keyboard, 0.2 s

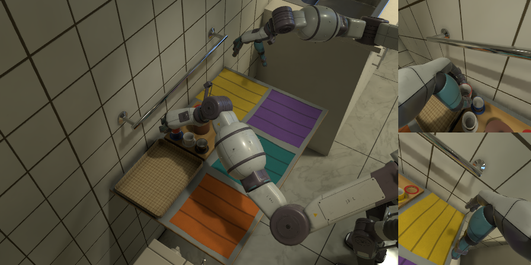R 198 1112 1318, 0 100 0, -85 0 52, 119, tips 21 -14 152, 30 130 154, 6 130 155. L -119 1130 952, -18 89 42, 96 7 28, 36, tips 22 -30 153, 30 -87 154, 6 -84 154. Base. Camera 1278, -2 78 63, 100 2 0

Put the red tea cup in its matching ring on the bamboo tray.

L> d20 r7 w30 e1 x15
